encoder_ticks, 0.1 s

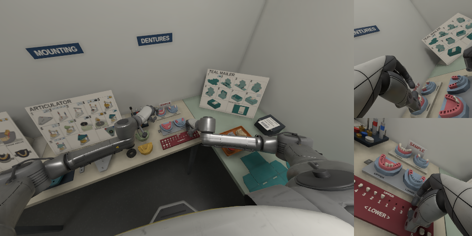R joints 27 52 -62 115 14 -58 74, 563 -190 861, 0 14 -99, 99 10 1, 4, tips 17 36 122, 18 66 123, 7 47 80, -11 44 71. L joints 41 41 -70 103 -18 -28 78, 645 1 981, 43 -37 -82, -62 54 -57, 0, tips 18 -39 122, 19 -63 124, 7 -47 80, -11 -43 71. Torso joints 829. Base. Head -12 48. Camera 132 -18 1526, 65 -14 -75, -21 -98 0
2357,2636,1341,3362,2203,1392,2890,4,17,36,122,18,66,123,7,47,80,-11,44,71,2518,2519,1252,3221,1844,1734,2933,0,18,-39,122,19,-63,124,7,-47,80,-11,-43,71,829,0,0,2048,1907,2597

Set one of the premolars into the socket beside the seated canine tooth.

2349,2631,1342,3351,2191,1404,2890,4,17,36,122,18,66,123,6,47,80,-11,44,71,2518,2519,1252,3221,1844,1734,2933,0,17,-39,123,18,-62,124,7,-47,80,-11,-44,72,829,0,0,2048,1907,2597
